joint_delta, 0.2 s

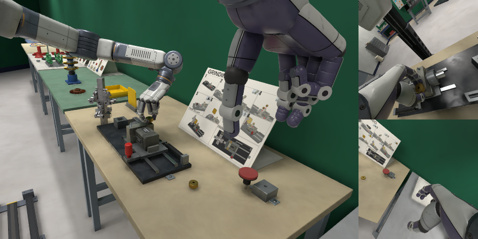R joints -17 116 18 120 90 -45 36, 501 -328 366, 0 0 -100, 98 17 0, 71, tips 15 4 124, 23 90 126, 6 90 125, -10 41 66, -22 39 59. L joints 63 41 -71 66 101 -106 -128, 511 291 120, 0 -1 -100, 89 46 -1, 23, tips 15 -27 124, 24 -65 125, 6 -65 125, -10 -43 56, -22 -42 51. Torso joints 780. Base. Camera 328 -535 466, 32 87 -38, 94 -33 4

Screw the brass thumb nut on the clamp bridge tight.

R500500500500500500500501t500500500i500500500m500500500r500500500l500500500 L507488490495481481464507t499504500i500496500m500496500r500500500l501500501 B500500500
